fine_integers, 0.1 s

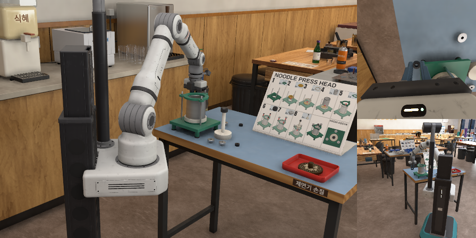R 347 505 89, 0 0 -100, 67 -74 0, 19. Base. Camera 49 -1415 656, 11 94 -32, 99 -11 3
34685,50523,8866,-29298,-11260,-29,1875,0,0,0

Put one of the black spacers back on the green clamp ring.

33399,48570,13784,-29317,-11271,14,25,29,3,0
